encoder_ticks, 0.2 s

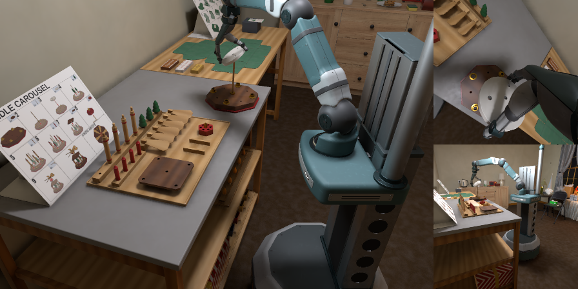R joints 57 34 62 75 -38, 366 -491 976, -50 9 -86, 80 -33 -50, 96, tips 15 -20 119, 21 111 122, 4 111 123. Torso joints 474. Base. Camera 423 937 1486, 1 -83 -56, -100 -1 -1
2698,2439,2755,2901,1615,96,15,-20,119,21,111,122,4,111,123,474,0,0,2048

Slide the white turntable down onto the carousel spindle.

2698,2439,2755,2900,1614,96,15,-15,120,21,107,123,4,110,122,474,0,0,2048
